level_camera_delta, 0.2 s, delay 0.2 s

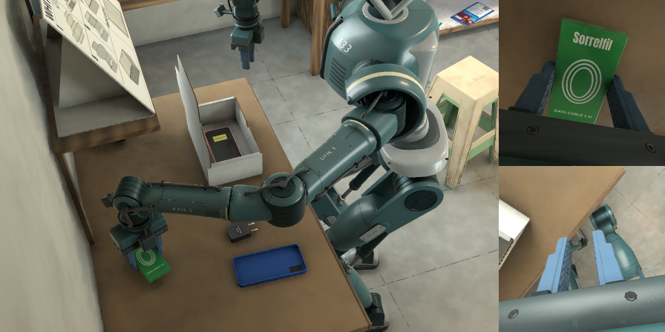R -31 1056 1358, 1 100 0, 36 -1 93, 24. L -260 1140 779, -1 100 -1, 80 1 60, 55. Base. Camera 1184, -2 74 68, 100 3 0

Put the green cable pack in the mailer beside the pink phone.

R500500500 L506495503500500500496
